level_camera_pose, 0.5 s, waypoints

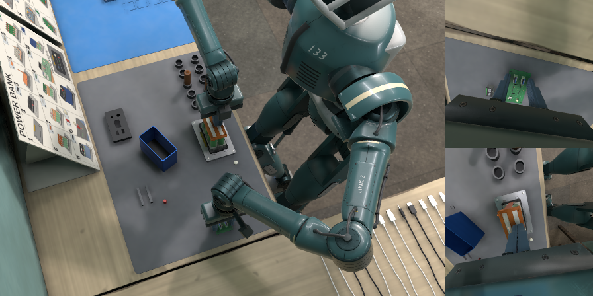R 62 1341 796, 0 100 0, 94 -1 34, 0. L 79 1416 536, 0 100 0, -94 0 -35, 35. Base. Camera 1432, 5 88 47, 100 -6 0
R515835449500600500594499534000 L520854384500600500406500465035 B500500500

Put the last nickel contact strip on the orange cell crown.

R515835449501600500593499536015 L520854384500600500406500466012 B499500500
